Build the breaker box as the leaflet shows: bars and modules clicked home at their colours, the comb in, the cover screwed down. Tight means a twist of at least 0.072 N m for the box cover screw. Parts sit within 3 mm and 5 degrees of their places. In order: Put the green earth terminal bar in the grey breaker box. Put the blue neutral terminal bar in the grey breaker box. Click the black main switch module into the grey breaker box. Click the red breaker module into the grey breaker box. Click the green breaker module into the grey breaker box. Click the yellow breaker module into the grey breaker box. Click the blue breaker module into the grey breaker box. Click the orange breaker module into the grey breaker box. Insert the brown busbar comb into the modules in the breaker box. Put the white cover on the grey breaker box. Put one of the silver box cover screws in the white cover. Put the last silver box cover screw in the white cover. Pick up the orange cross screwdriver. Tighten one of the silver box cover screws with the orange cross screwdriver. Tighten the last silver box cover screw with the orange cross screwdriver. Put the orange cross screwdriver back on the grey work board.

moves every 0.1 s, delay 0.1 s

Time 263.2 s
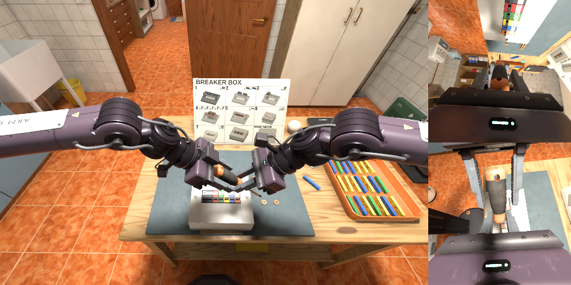C548 R515614311433575501502500600026e621543267 L512607311572569498502501600053e391549288

L490490499
L483483499
R500499499500501500500 L477477499
R500500501498503499500 L472475499500500501500
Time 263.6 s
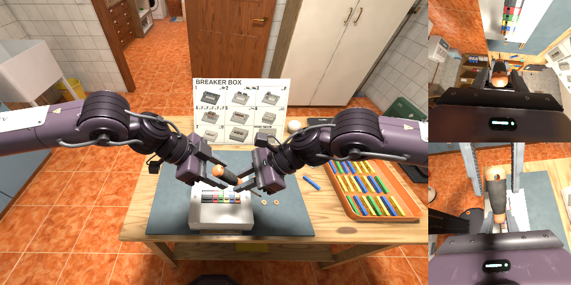C548 R515614311433575502503501600026e621543267 L503599311572569498502501600053e385548282

R501501505494507498500 L471477499500500503500
R503503511490512496500e493495512 L469485499500500507500
R505505515486517495500e491492514 L467493498500501511500
R506506517484520494500 L465500497500501514500
